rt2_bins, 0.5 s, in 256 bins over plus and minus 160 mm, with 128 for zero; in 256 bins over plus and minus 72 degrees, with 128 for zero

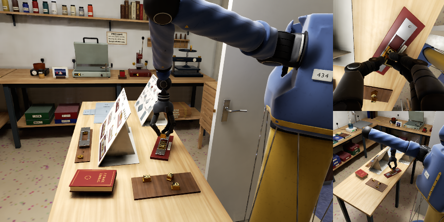R 182 -699 97, 6 5 -100, -72 70 -1, 14, tips 0 -21 176, 15 10 175, -15 22 179. Base. Camera 1184 -283 624, -87 -35 -35, -39 92 6

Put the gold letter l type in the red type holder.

0 100 120 110 130 137 116 254 128 128 128 128 128 128 128 128 128 128 128 128
